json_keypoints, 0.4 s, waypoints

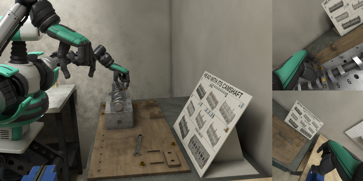R 347 -346 1216, 0 0 -100, 100 1 0, 30, tips 15 16 125, 15 78 126, 6 44 74, -10 40 66, -22 39 59. L 461 279 1013, 4 0 -100, -99 -9 -4, 7, tips 16 -31 124, 16 -63 126, 7 -44 68, -10 -41 60, -22 -40 54. Base. Camera 466 -1036 1341, 5 97 -26, 100 -6 -5
{"right": {"points": [347.0, -346.0, 1335.7, 321.9, -346.6, 1215.6, 372.2, -346.2, 1215.7], "thumb": [14.7, 15.5, 124.6], "index": [15.0, 77.8, 125.7], "middle": [6.2, 43.7, 73.9], "ring": [-9.8, 40.2, 65.8], "little": [-21.5, 39.2, 59.5]}, "left": {"points": [456.0, 278.9, 1132.8, 447.9, 277.3, 1012.3, 474.7, 279.8, 1013.5], "thumb": [15.9, -31.3, 124.0], "index": [15.5, -62.7, 125.6], "middle": [6.6, -43.7, 67.6], "ring": [-10.0, -41.2, 60.2], "little": [-21.7, -40.3, 54.5]}, "base": [0.0, 0.0, 0.000]}

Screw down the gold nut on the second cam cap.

{"right": {"points": [347.7, -346.3, 1335.3, 322.5, -346.8, 1215.3, 372.9, -346.4, 1215.3], "thumb": [14.7, 15.6, 124.6], "middle": [6.1, 44.0, 74.1], "ring": [-9.8, 40.2, 66.0], "little": [-21.4, 39.3, 59.5]}, "left": {"points": [459.5, 273.6, 1132.6, 455.4, 267.5, 1012.0, 468.4, 291.5, 1013.5], "thumb": [15.4, -30.8, 124.1], "index": [15.4, -62.6, 125.6], "middle": [5.7, -44.1, 72.8], "ring": [-10.0, -40.6, 65.5], "little": [-21.5, -39.6, 58.2]}}
